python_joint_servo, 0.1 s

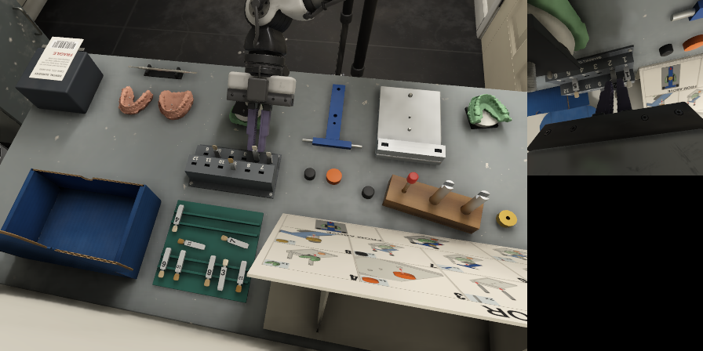R joints -39 105 111 138 152 72 72, 699 -166 58, 78 -17 -60, 21 98 0, 8. Torso joints 647. Base. Camera 1018 -112 609, -42 -7 -90, 2 100 -9
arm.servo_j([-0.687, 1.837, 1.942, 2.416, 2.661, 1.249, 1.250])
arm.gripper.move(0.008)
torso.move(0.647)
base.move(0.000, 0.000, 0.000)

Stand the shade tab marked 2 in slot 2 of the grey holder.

arm.servo_j([-0.682, 1.826, 1.956, 2.412, 2.678, 1.252, 1.246])
arm.gripper.move(0.000)
